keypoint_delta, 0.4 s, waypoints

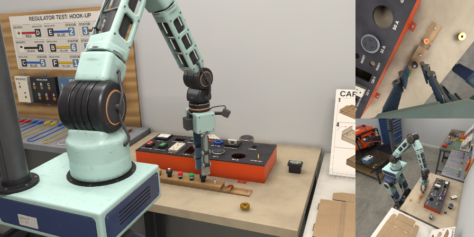R 47 487 1109, 0 100 0, 34 0 -94, 38. Base. Camera 560, -2 28 96, 100 6 0

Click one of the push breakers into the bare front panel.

R501520500509499473489499528
